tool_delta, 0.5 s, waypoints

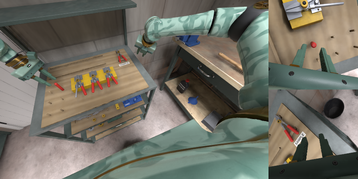R 43 357 524, -21 87 45, 93 33 -20, 29. L -462 385 313, 34 94 -3, -10 0 -99, 34. Base. Camera 482, 0 83 56, 100 0 0

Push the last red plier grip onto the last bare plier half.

R501500501501500500500 L500500536 B500500500
